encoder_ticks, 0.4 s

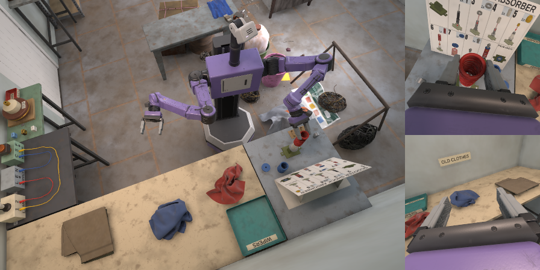R joints 99 -11 -95 136 -75 145 -154, 386 -561 318, 97 -24 -10, -24 -97 4, 94. L joints 132 66 62 125 31 90 53, 560 286 268, 78 23 -59, 28 -96 0, 51. Torso joints 680. Base. Camera 995 -277 1488, -41 0 -91, 17 98 -8
3173,1928,966,3596,1194,3696,300,94,3554,2794,2753,3475,2398,3069,2650,51,680,0,0,2048

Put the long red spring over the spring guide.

3173,1928,966,3597,1193,3698,298,94,3511,2805,2721,3500,2339,3040,2708,45,680,0,0,2048
